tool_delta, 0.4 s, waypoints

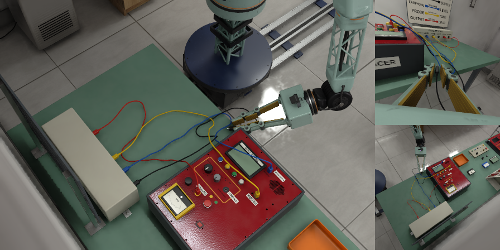R 193 1328 770, -93 34 -16, -17 0 99, 21. Base. Camera 1356, 1 87 50, 100 -1 0

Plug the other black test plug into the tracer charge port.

R498500501501500500500 B500500500
